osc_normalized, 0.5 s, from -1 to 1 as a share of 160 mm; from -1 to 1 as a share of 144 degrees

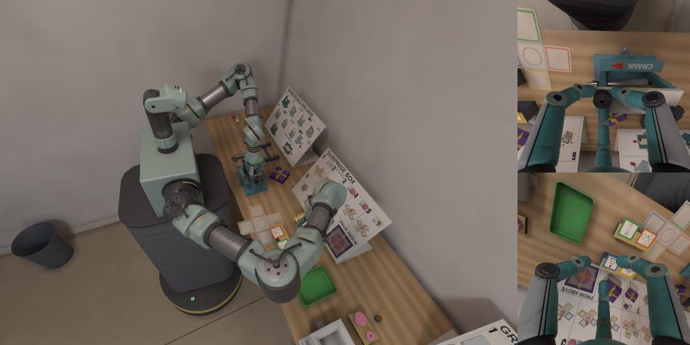R 463 -339 221, 0 0 -100, 0 100 0, 44, tips 0 -30 146, 26 15 147, -26 15 147. L 355 64 151, 1 1 -100, -59 80 0, 28, tips 0 21 145, 20 -11 146, -19 -11 146. Base. Camera 122 -667 1008, 22 63 -75, 96 -29 4

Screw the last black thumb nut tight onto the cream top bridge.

[0.000, 0.000, 0.000, 0.000, 0.000, 0.000, 0.38, 0.000, 0.000, 0.000, 0.000, 0.000, 0.000, 0.000, 0.000, 0.000, -0.001, -0.004, 0.001, -0.005, -0.003, 0.421, 0.52, 0.000, 0.023, 0.006, 0.008, -0.005, 0.000, -0.015, -0.008, 0.001, 0.000, 0.000, 0.000]
